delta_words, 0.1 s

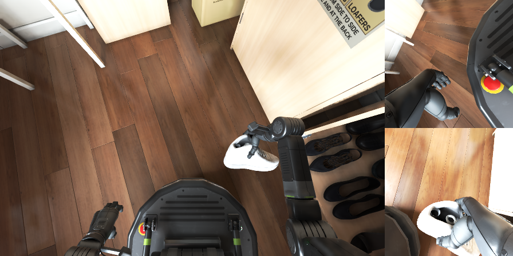R 235 717 81, -22 74 -63, -6 64 77, 75, tips 18 4 125, 20 94 125, 4 94 125, -12 93 122, -27 89 109. L -287 700 -200, -12 94 -33, -1 -33 -94, 63, tips 15 -8 124, 21 -86 125, 4 -86 125, -13 -86 122, -27 -88 110. Base. Head 0 46. Camera 869, 0 97 23, 100 0 0

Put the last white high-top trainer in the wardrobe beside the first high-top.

R right 16 up 2 near 6 tipnear 2 cw 8 tipright 3 close 15t501544491i500475499m500482498r500496500l500499500 L right 0 open 1t500500500i500500500m500501500l499498499 B500500500
